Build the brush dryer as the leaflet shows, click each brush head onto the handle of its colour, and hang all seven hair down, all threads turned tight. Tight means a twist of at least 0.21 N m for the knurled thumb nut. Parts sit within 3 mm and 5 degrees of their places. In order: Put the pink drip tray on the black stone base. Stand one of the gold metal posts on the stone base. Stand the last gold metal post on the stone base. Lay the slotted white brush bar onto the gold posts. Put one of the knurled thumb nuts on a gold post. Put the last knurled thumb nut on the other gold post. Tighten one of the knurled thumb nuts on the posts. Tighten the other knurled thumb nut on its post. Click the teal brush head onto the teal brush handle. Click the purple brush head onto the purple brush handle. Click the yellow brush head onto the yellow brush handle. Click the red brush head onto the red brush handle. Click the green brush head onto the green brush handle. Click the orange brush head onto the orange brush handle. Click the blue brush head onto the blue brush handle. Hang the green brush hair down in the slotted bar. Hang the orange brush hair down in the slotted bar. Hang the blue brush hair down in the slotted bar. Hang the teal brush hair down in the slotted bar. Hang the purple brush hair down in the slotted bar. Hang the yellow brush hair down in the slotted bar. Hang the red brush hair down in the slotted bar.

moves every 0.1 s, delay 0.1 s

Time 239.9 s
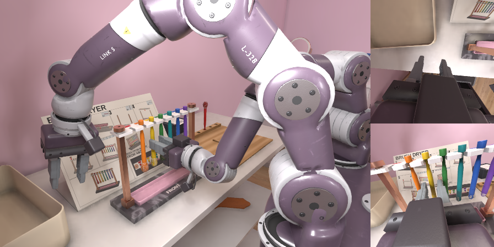C520 R478570416425499566566499575026e559516391 L436570363474596507576516563042e513486346

R537504527521499482500
R537506544527498477500
R536507549528498476500
R537507549529498476500
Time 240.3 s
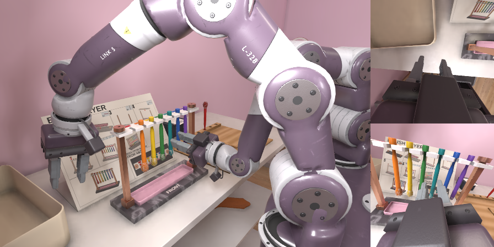C520 R493573428422499562557458571026e565511396 L437570363474596507576516563042e513486346

R537508548530498477500
R537509548530498477500
R536510548529498478500
R533510550530498478500
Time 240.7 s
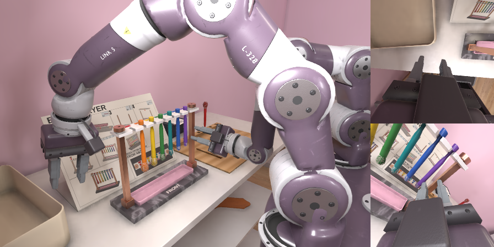C520 R508577449419499559532416543026e567510411 L436570363474596507576516563042e513486346

R528511551530498479500
R522510553530498479500
R516510555530498479500
R512511557531497480500
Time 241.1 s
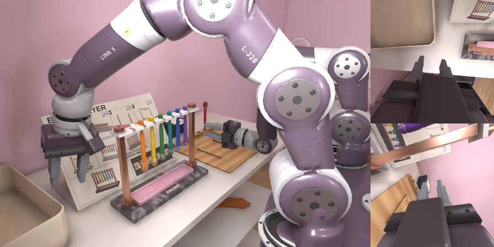C520 R519581472417500556500400500026e571513434 L437570363474596507576516563042e513486346

R509512558531497480500
R508512557530498480500
R508511557530498481500
R508511554529497482500
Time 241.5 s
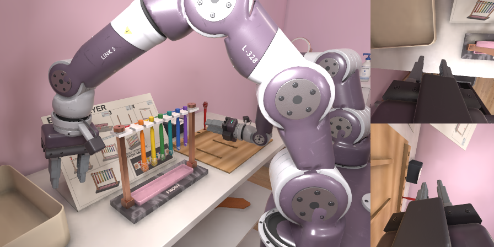C520 R522587497414499552473415454026e580520453 L437570363474596507576516563042e513486346

R507511552528498482500
R506510547526498484500
R505509541523498486500
R505509538521499488500
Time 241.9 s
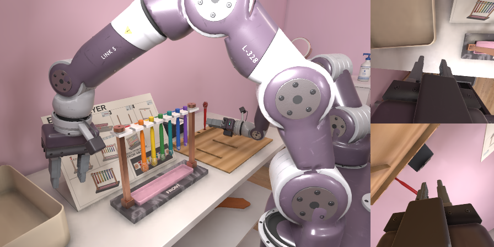C520 R525592519412500548459450424026e587528465 L437569363474596507576516563042e513486346

R504508535519499489500
R504507533518499490500
R504507532518499490500
R502506526515499492500
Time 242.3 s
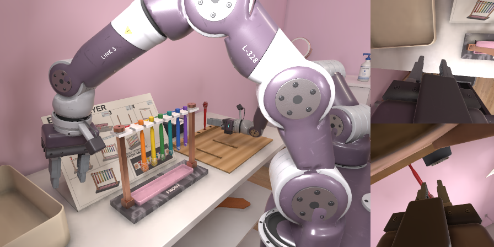C520 R527596535411500546455481413026e591537472 L437569363474596507576516563042e513486346

R501503517510500494500
R501501511507500496500
R500500508505500498500
R500500506503500498500
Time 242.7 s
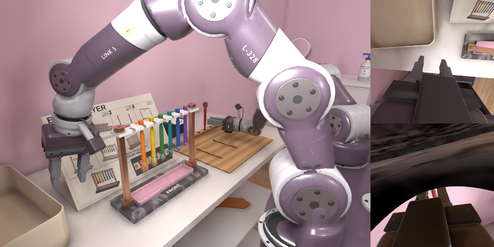C520 R528598542410500544456499410026e593543476 L437569363474596507576517563042e513486346

hold
hold
hold
hold
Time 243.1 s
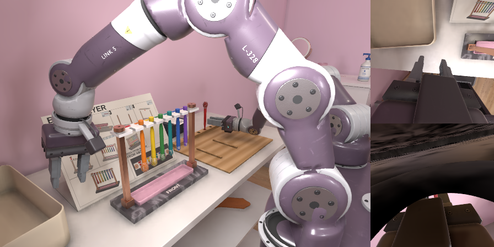C520 R528598544410501545455501410026e593544476 L437569363474596507576517563042e513486346

R499499499
R498499498
hold
hold
hold
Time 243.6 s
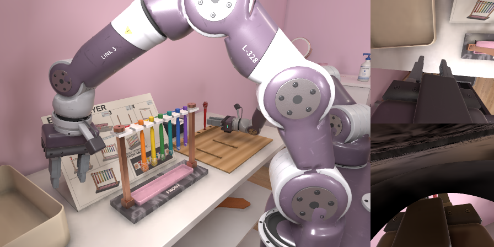C520 R527598543411501545455501411026e593544476 L437569363474596506576517563042e513486346

R495498502
R490497505501501501500
R489497506
R490498505
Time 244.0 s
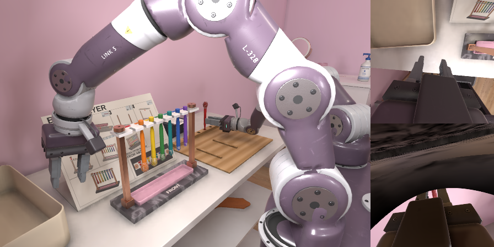C520 R525597544411500545455501411026e591545476 L437569363474596507576517563042e513486346

R492498504
R494498503
hold
hold
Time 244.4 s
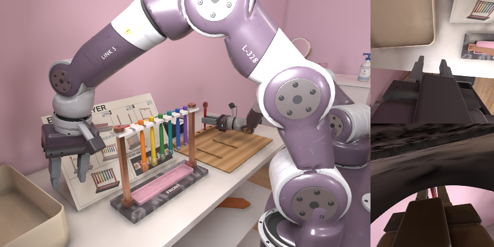C520 R521597547411500545455501411026e589547477 L437569363474596507576517563042e513486346

hold
hold
hold
R501499500
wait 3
R501498499500500500474
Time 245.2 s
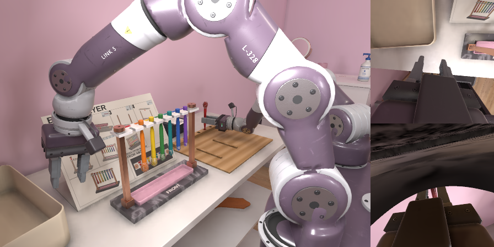C520 R521597547411500545455501411026e589547477 L437569363474596507576517563042e513486346

hold
hold
hold
R501497499
R501493499
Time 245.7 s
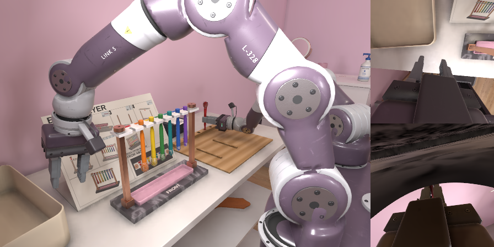C520 R521597547411500545455501411011e589546477 L437569363474596507576517563042e513486346

R501487499
R500483499
R505478492498500502500
R513475478493500504500
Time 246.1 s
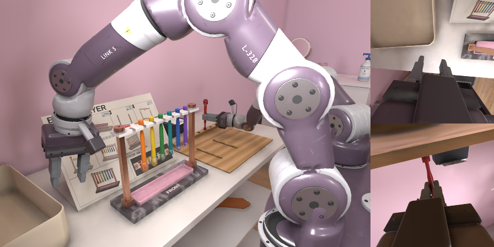C520 R521592547411500546454501411011e589543476 L437569363474596506576517563042e513486346

R513476463486501508500
R505482448478501513500
R498487441473501515500
R496489438471502516500
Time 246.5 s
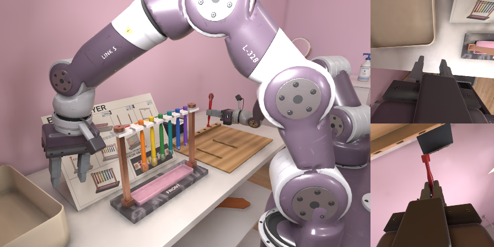C520 R525583529412499548454472416011e590524465 L437569363474596506576517563042e513486346

R497490438471502517500
R497491439472501518500
R497491438471501518500
R497491438472502518500
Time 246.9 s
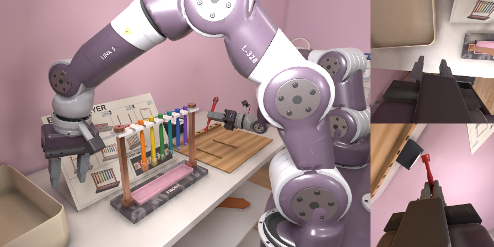C520 R524580505414499551462433436011e587516455 L437570363474596506576516563042e513486346

R498492438472502518500
R498492438472502518500
R495492438472502519500
R492492439472502520500
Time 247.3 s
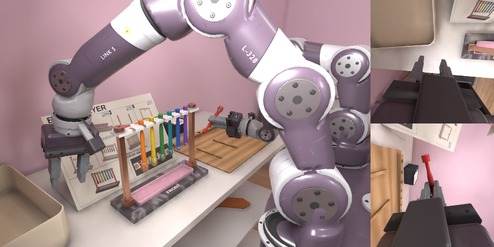C520 R523576476416500555485404477011e579508434 L437570363474596506576516563042e513486346

R486492441472502520500
R478493444472502520500
R470493447473502520500
R465493450473502520500
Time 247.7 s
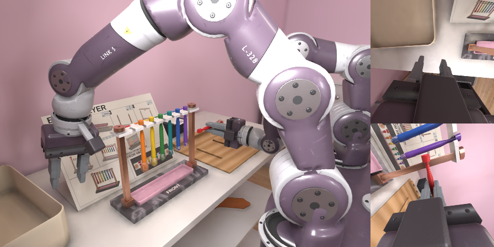C520 R517573453418499558511402514011e574506418 L437570363474596507576516563042e513486346

R463494452473501520500
R462494453473501520500
R463494454475501520500
R465495456476501519500
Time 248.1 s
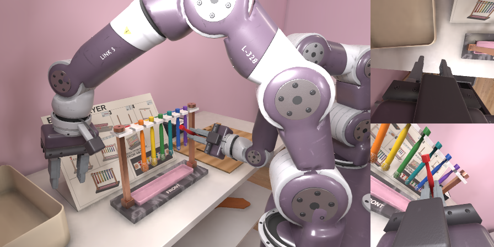C520 R500571432421499561540424551011e570507400 L436570363474596507576516563042e513486346

R466495457476501519500
R468496460478501518500
R471496464480501516500
R472496466481501515500
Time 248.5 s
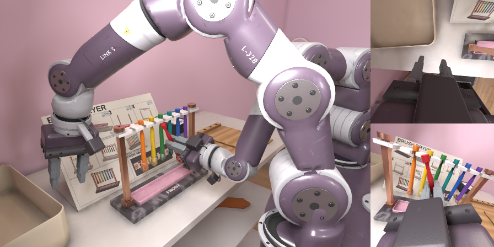C520 R485569413423499564559460570011e565513389 L436570363474596507576517563042e513486346

R473496469483501515500
R473497473484500514500
R475498483488500511500
R482498498495500506500
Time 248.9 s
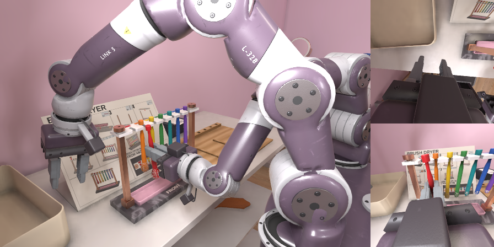C520 R473568399425500566566494575011e560519382 L437570363474596507576517563042e513486346

R490498506499499502500
R497498506
hold
R501499502
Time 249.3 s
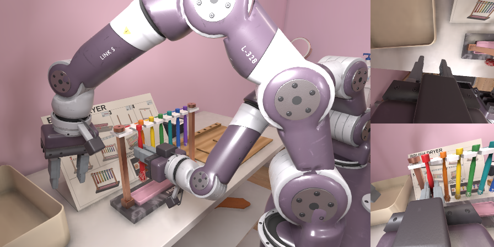C520 R467568398424500565565502576011e557522382 L436570363474596507576516563042e513486346

hold
hold
hold
hold
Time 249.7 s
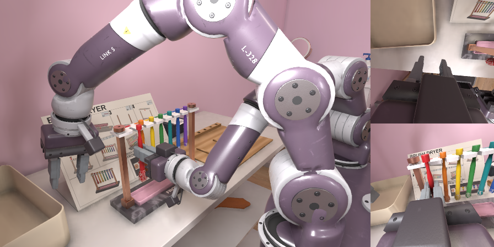C520 R467568399424499565565502576011e557522382 L436570363474596507576516563042e513486346

hold
hold
R502499501
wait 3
R496500504
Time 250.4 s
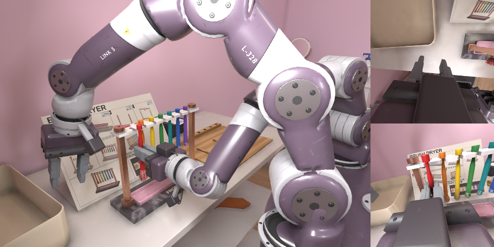C520 R467568399424499565565501576011e557522382 L437570363474596507576516563042e513486346

R491500508
R489500510
R490500510499500500500
R491499509
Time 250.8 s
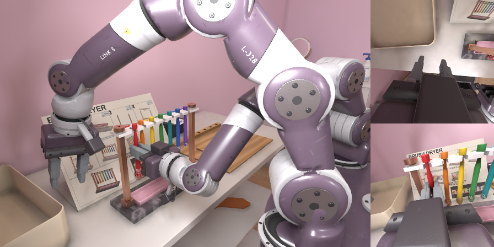C520 R463569402425499566566502575011e555523384 L436570363474596507576516563042e513486346

R492499509
R496502506
R500503501
R501502500
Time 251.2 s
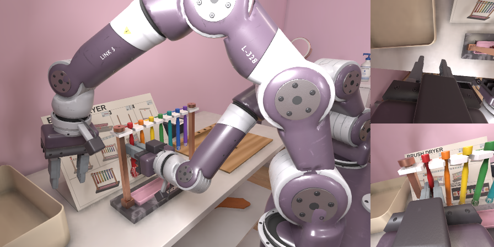C520 R460569405425500566566502575011e553525386 L436570363474596507576516563042e513486346

hold
hold
hold
R502500500500500500510
R502500500500500500509
